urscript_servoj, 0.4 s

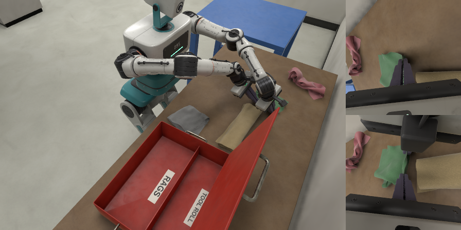R joints 113 -2 -122 87 79 -36 118, 554 138 28, 49 38 -78, -13 -86 -50, 2. L joints 97 -6 -111 38 82 -91 -147, 648 125 24, 22 46 -86, -12 -86 -49, 4. Torso joints 286. Base. Camera 704 -803 904, -38 53 -76, 81 59 1
servoj([1.9778, -0.0317, -2.1259, 1.5164, 1.3784, -0.6319, 2.0540]) # right
rq_move(251) # right
servoj([1.6876, -0.1081, -1.9347, 0.6606, 1.4266, -1.5931, -2.5734]) # left
rq_move(248) # left
set_torso([0.286])
set_base([0.000, 0.000, 0.0000])

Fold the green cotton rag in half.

servoj([1.9794, -0.0401, -2.1185, 1.5044, 1.3975, -0.6433, 2.0359]) # right
rq_move(255) # right
servoj([1.6967, -0.0960, -1.9278, 0.6750, 1.4299, -1.5962, -2.5729]) # left
rq_move(250) # left
set_base([0.000, 0.000, 0.0003])
